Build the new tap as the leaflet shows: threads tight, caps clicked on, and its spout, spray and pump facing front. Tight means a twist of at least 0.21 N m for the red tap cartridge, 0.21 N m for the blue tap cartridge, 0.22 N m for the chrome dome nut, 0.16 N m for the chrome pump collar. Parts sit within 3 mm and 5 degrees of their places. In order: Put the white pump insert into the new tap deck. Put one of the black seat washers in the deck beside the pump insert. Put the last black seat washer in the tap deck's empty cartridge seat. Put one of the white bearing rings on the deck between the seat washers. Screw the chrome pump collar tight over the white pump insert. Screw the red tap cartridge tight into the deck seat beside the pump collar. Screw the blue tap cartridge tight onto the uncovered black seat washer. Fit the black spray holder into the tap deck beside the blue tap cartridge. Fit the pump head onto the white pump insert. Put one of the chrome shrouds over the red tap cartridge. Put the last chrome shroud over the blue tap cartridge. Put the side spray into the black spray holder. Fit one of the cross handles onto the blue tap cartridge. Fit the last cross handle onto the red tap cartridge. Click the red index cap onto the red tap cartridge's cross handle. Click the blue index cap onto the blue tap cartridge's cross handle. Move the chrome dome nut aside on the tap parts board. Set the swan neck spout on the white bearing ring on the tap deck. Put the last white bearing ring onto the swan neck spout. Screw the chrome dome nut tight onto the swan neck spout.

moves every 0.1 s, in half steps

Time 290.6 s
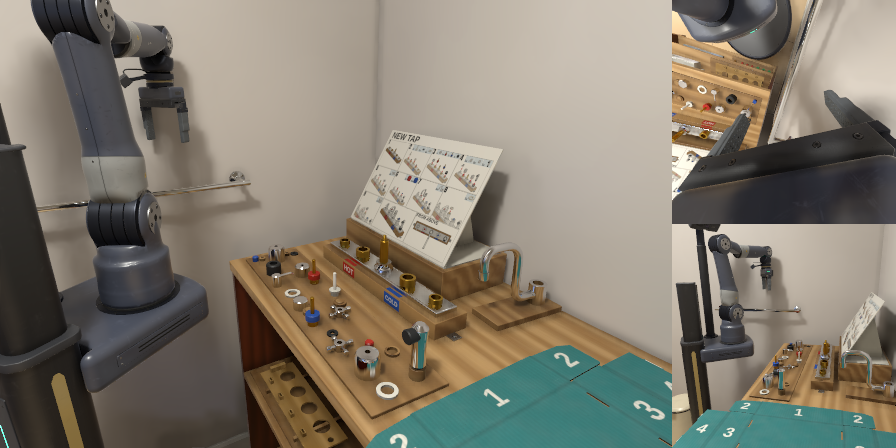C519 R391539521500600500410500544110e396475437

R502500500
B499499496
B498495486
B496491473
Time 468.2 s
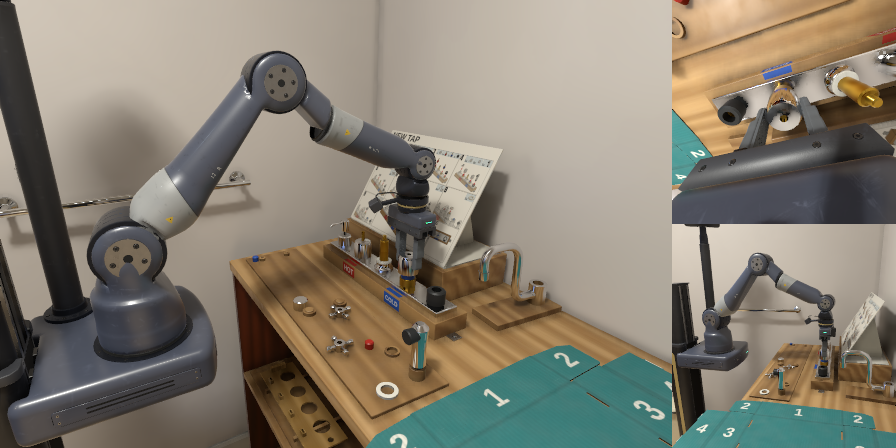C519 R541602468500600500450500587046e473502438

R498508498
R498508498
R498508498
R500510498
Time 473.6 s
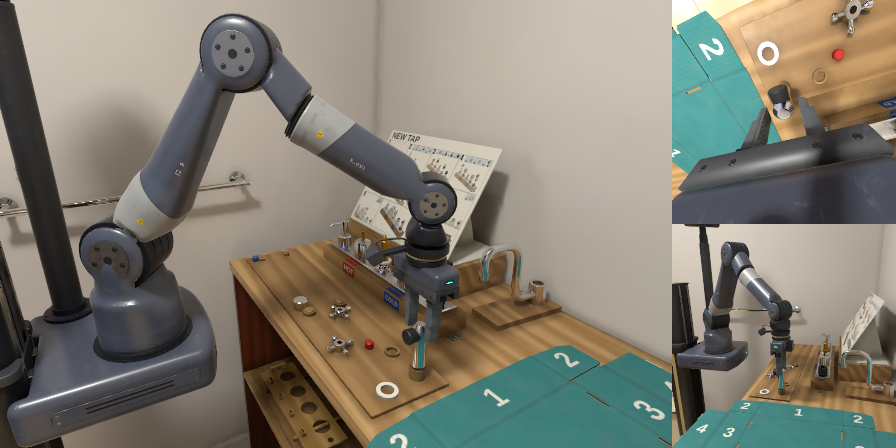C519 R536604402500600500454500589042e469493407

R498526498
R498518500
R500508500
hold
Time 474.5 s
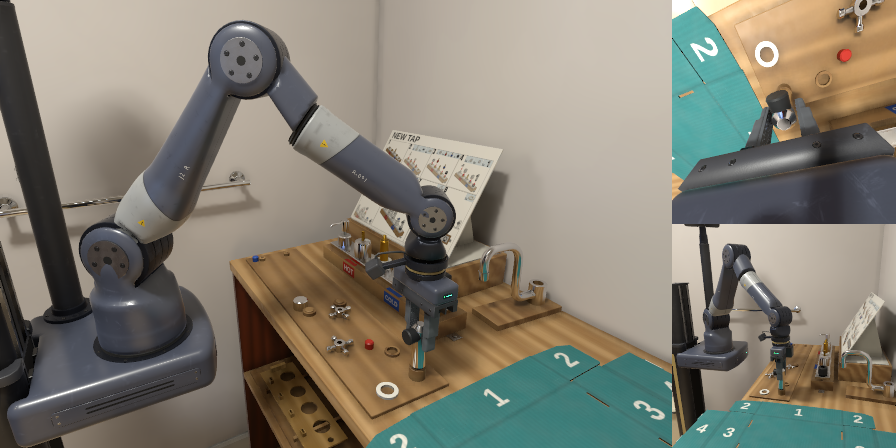C519 R536608402500600500454500589030e471495407

hold
hold
hold
R498488500
R498464500
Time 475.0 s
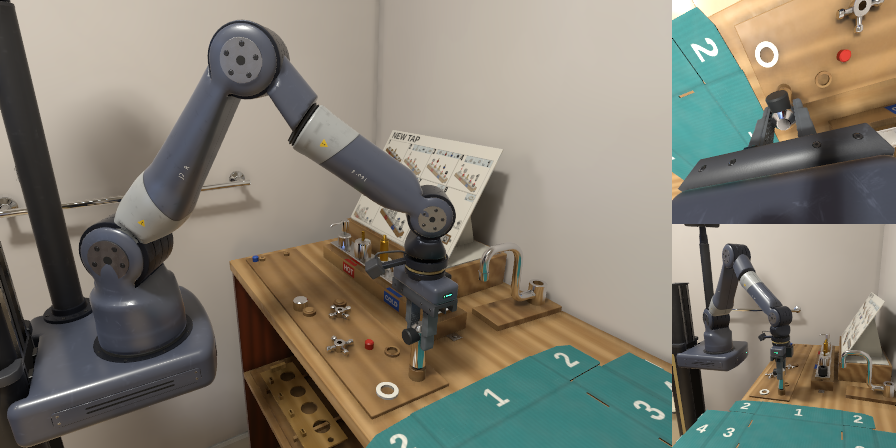C519 R536608402500600500454500589028e470494407

R505442512
R512430533
R520432559
R528442580500498500500
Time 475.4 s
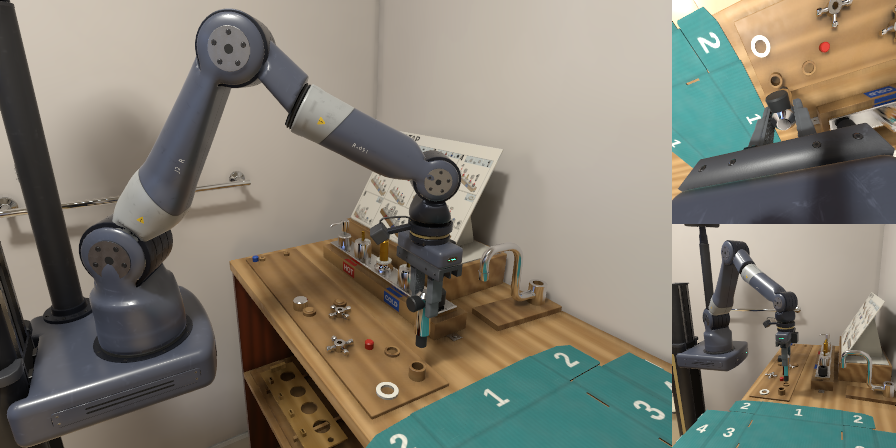C519 R539594409500600500454500589028e466491410

R533454590500496500500
R533464592
R533470592500498500500
R533474592
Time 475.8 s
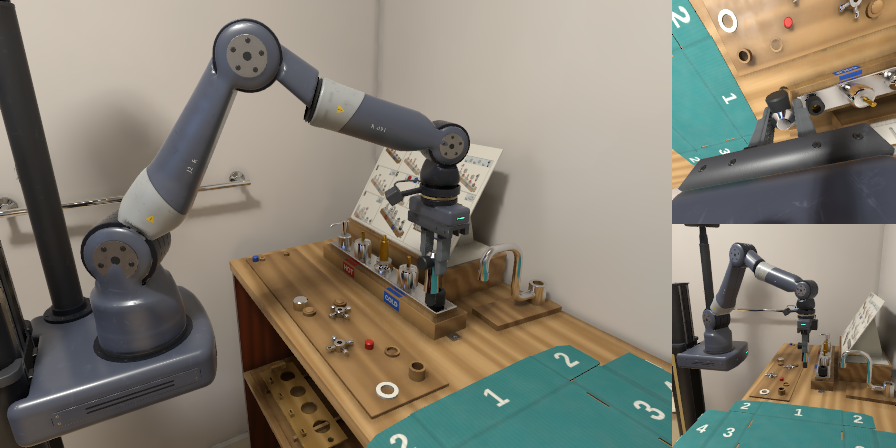C519 R547585430500600499452500588028e469493419

R533484588502498500500
R528498576
R520512557
R510524529500498498500
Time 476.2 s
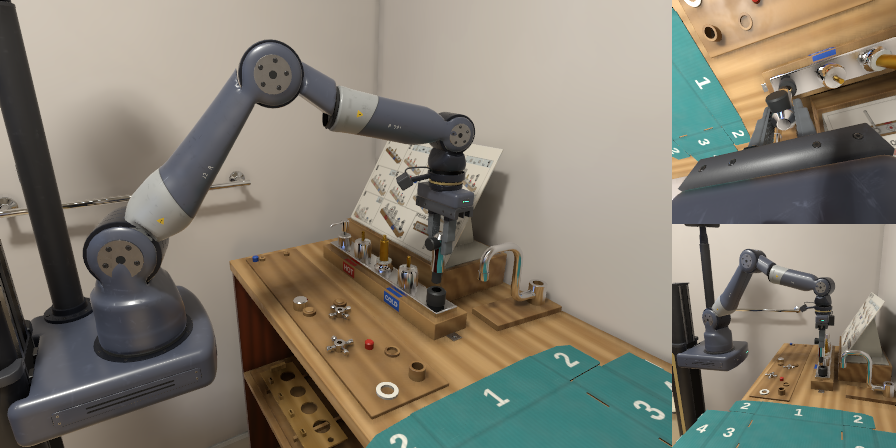C519 R552584445500600500451500587028e475500426

R503524508
R498510500
R498502498
hold
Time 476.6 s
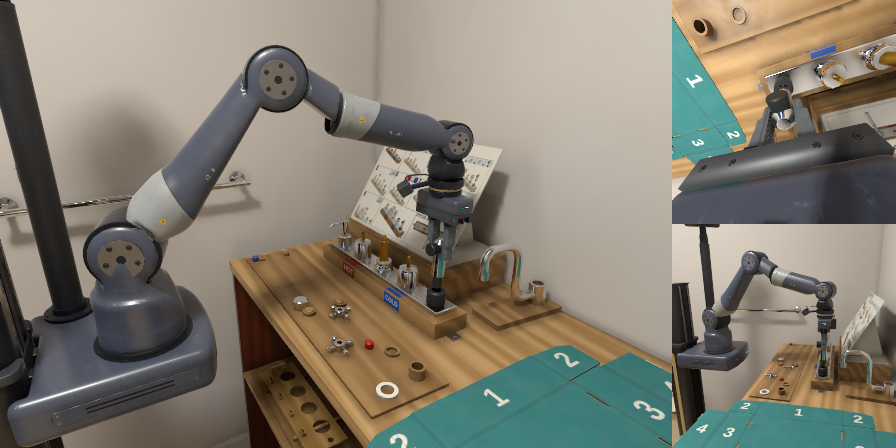C519 R553588448500600500451500587028e476501427

hold
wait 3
R498498496
hold
R498496498
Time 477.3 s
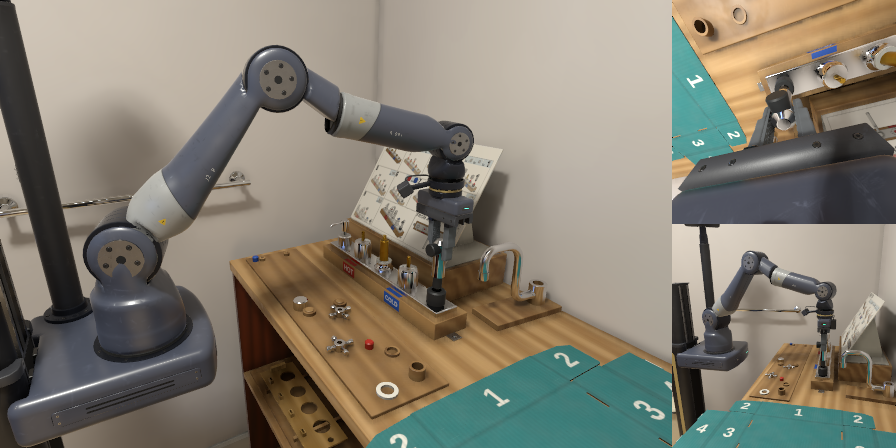C519 R553588447500600500451500587028e476501427

hold
R498498500
R498500500
R498502500
R498506500
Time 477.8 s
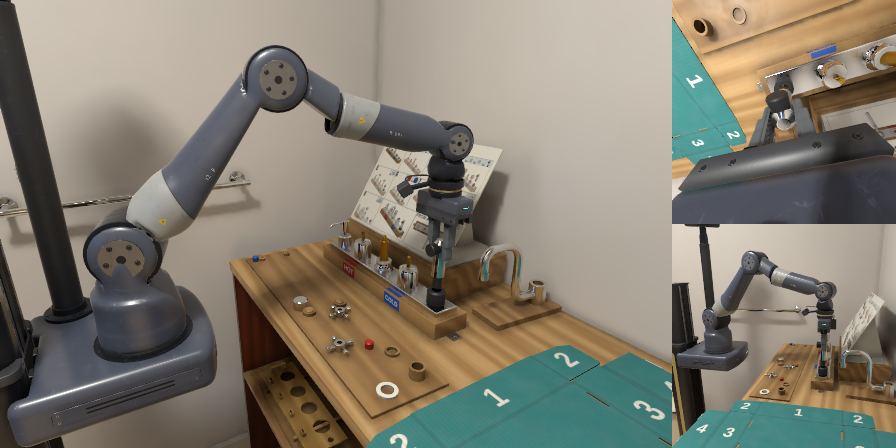C519 R553588448500600500451500587028e476501427

R498508500
R498510498
R498510498
R498508498
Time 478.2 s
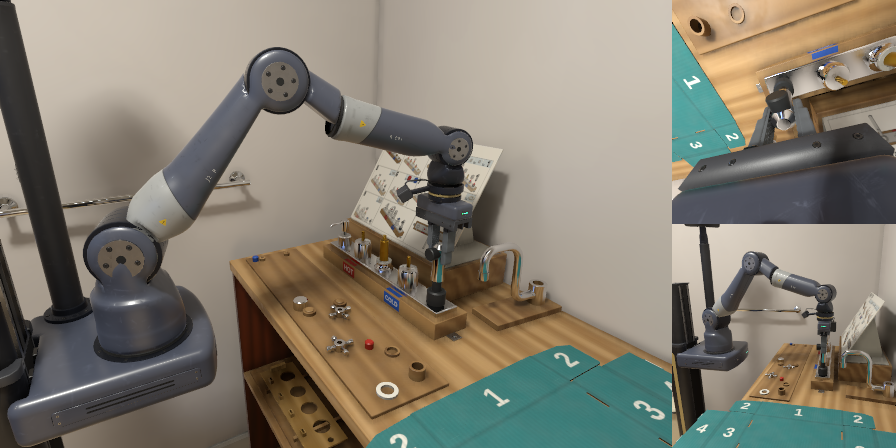C519 R553591448500600500451500587028e476502427

R498508498
R498508498
R498508500
R498508500
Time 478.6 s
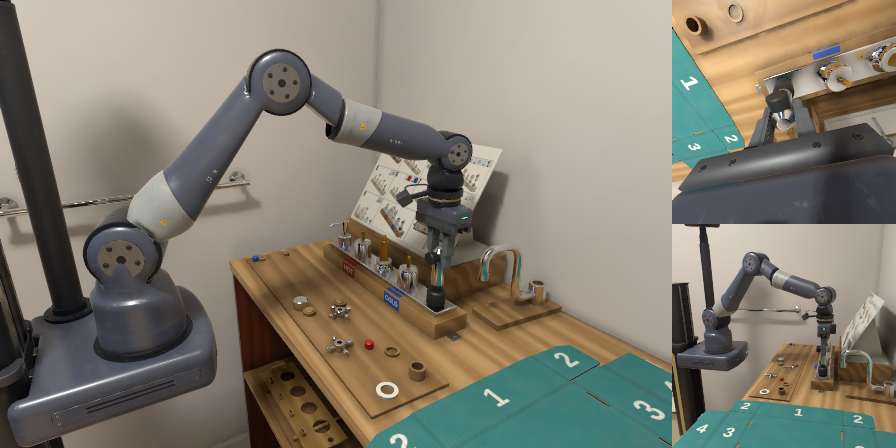C519 R553593448500600500451500587028e477502427

R498510498
R498508498
R498508498
R498508500
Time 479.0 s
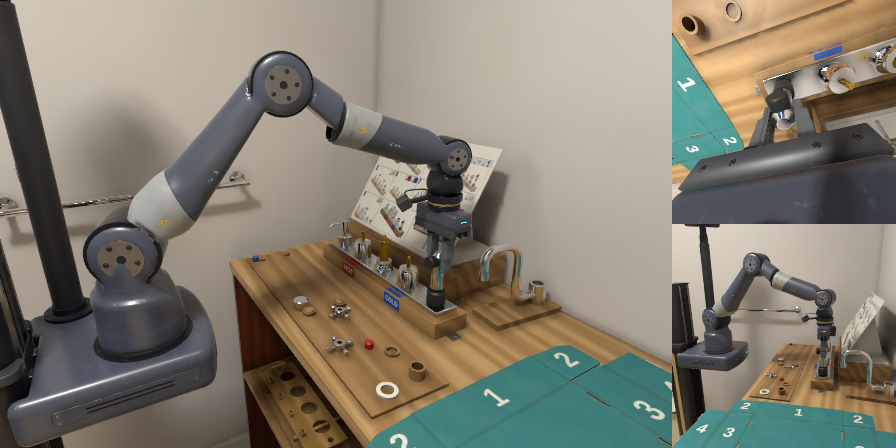C519 R553595448500600500451500587028e477503428

R498508500
R498504498
hold
R498500498
hold
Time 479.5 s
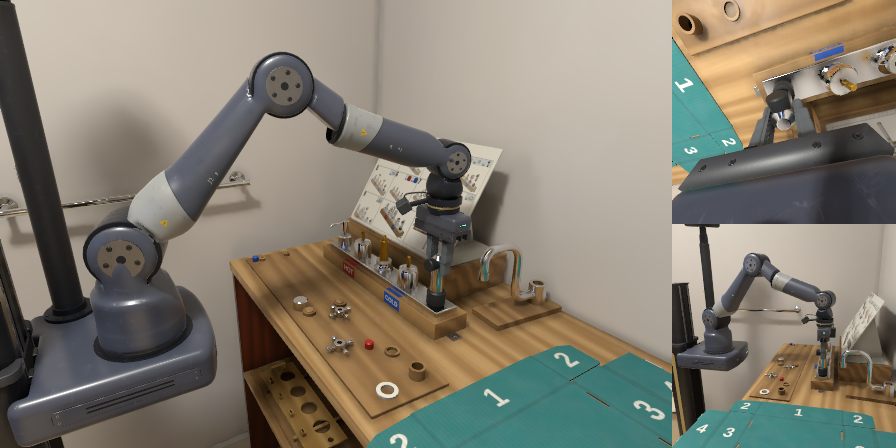C519 R553596448500600500451500587028e478503428

R498500498500500500518
hold
hold
hold
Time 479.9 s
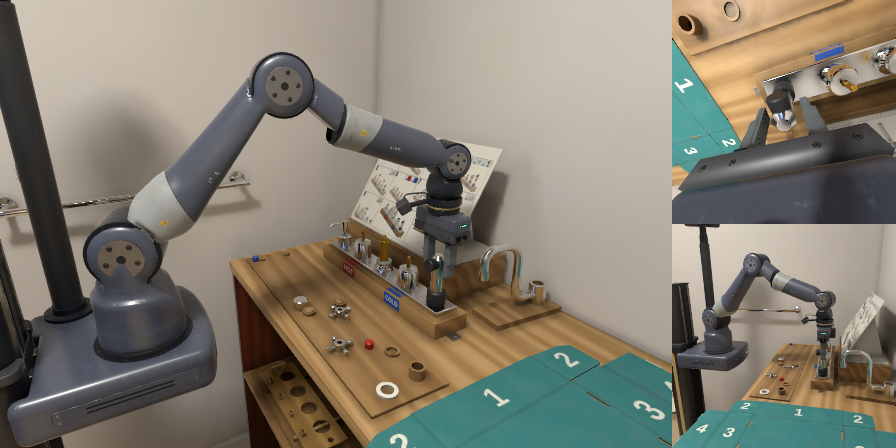C519 R553597448500600500451500587046e478503428

R498494500
R498474498
R492450495
R469440482500494500500
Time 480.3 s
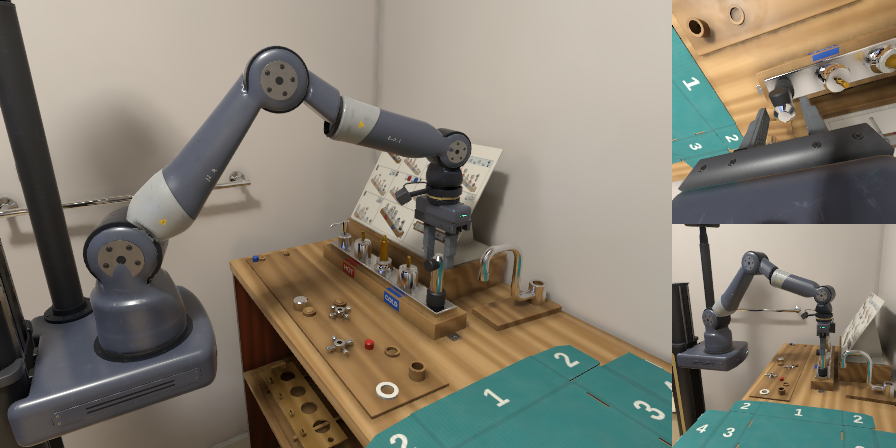C519 R553591447500600500451500587046e476501427

R444446472500486500500
R427478461500476500500
R421514458500470500500
R421534458500468502500
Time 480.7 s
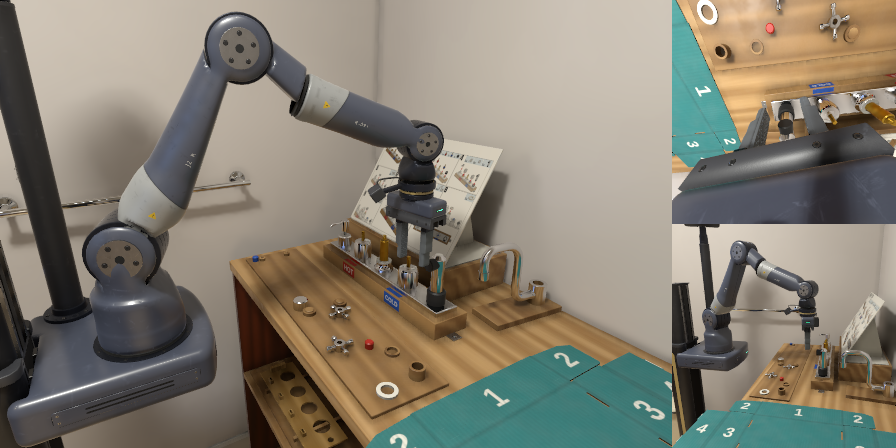C519 R536588439501600500435500576046e464490422

R425540463500466502500
R431542465500466500500
R435542465500466500500
R433546465500466500500
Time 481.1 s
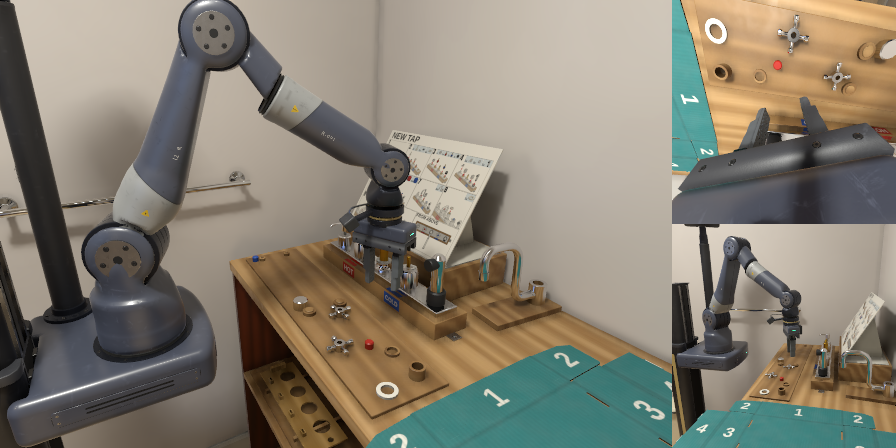C519 R521597431500600500417500556046e456485419

R431548465500466500500
R431552463498468500500
R433556465498472500500
R444556472500478500500
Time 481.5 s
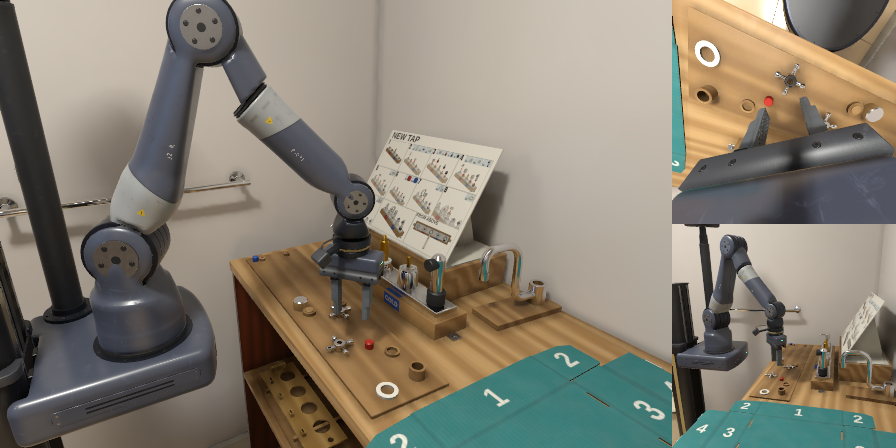C519 R506609424501600500407501536046e454484416

R458552479500486500500
R477546488
R492536495500498502500
R498520498
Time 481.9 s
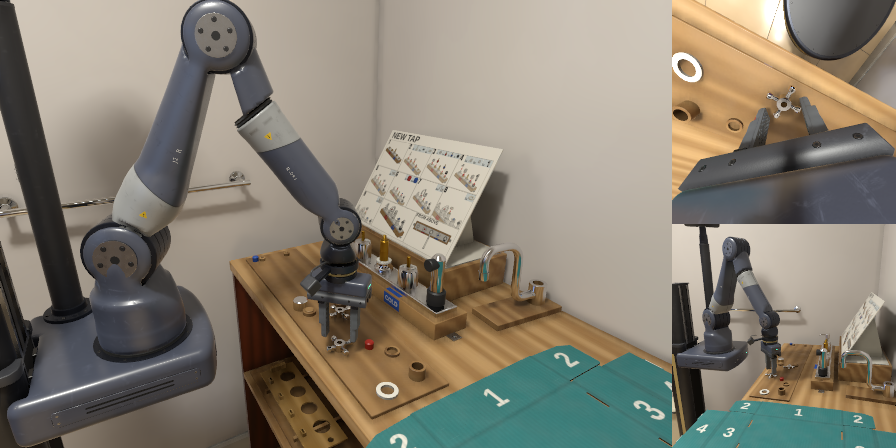C519 R502619421500600500405500531046e459487416

hold
hold
hold
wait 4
R500514500
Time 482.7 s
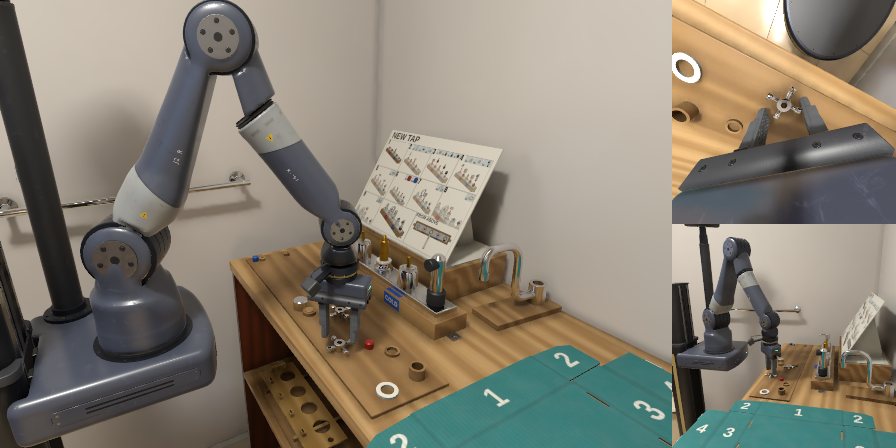C519 R502619421500600500405500531046e459487416

R500530500
R500528500
R498518500
hold
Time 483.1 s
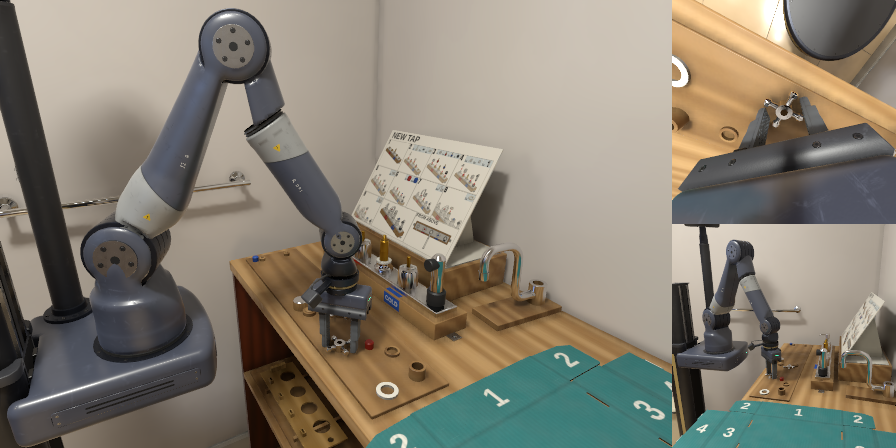C519 R502625422500600500405500531046e464490417

R498502500
hold
hold
R500498498500500500460
R500498498500500500460
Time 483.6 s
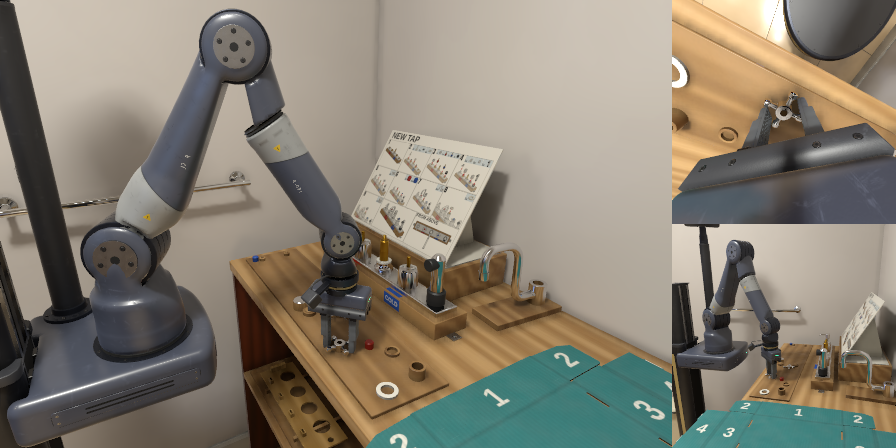C519 R502625422500600500405500531040e464490417

R500500500500500498460
hold
R500496500500500500500
R502474504
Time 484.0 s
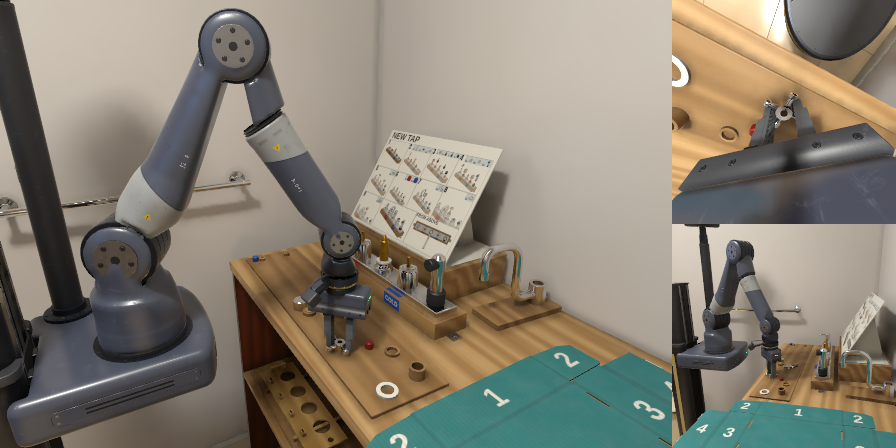C519 R502624422500600500405500531028e464490417

R511450513
R527436534
R542434551500498500500
R553440562
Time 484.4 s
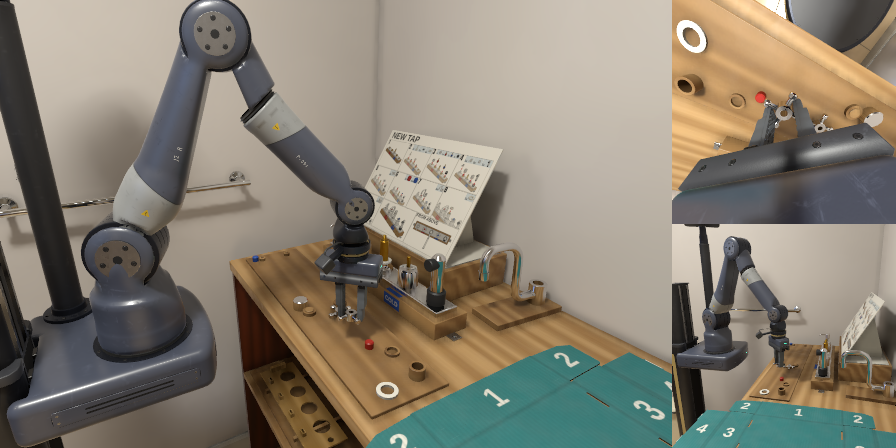C519 R509610430500600500405500530028e457486419

R557446568500498500500
R557452570502496500500
R559452572
R561454572500498500500
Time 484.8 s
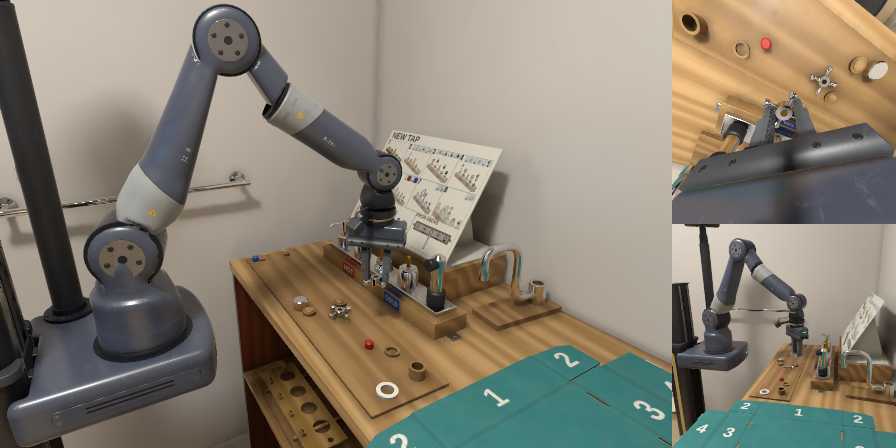C519 R521601444500600500404500529028e458487424

R561456572500498500500
R559460570
R557464570502498500500
R553478566
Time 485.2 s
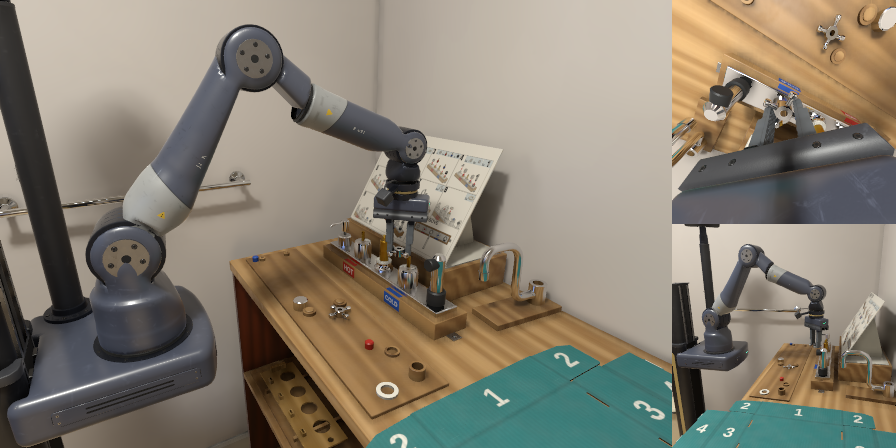C519 R534592460500600500404500527028e465493432

R546494553500498498500
R529512534
R511522513
R502516502
